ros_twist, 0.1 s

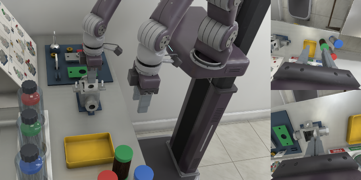R 451 92 986, 0 0 -100, -2 100 0, 6. L 355 362 1114, 0 0 -100, 0 100 0, 43. Base. Camera 607 945 1698, -28 -71 -65, -96 25 14

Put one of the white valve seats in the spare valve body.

right_twist: {linear: {x: -0.001, y: 0.002, z: -0.009}, angular: {x: 0.00, y: 0.00, z: 0.00}}
right_gripper: {position: 0.000}
left_twist: {linear: {x: 0.000, y: 0.000, z: 0.000}, angular: {x: 0.00, y: 0.00, z: 0.00}}
left_gripper: {position: 0.043}
cmd_vel: {linear: {x: 0.000, y: 0.000}, angular: {z: 0.00}}
